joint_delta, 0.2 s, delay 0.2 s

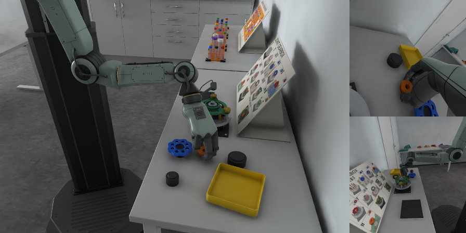R joints -63 10 87 -32 -78 60, 403 429 23, 0 0 -100, 100 8 0, 33, tips 19 31 148, 31 82 150, 8 83 149, -13 52 67. Torso joints 730. Base. Camera 1046 167 603, -81 20 -54, 25 97 -2

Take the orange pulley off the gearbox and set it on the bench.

R499502485496508512485t502516496i498490497m500495498r500500500 B500500500
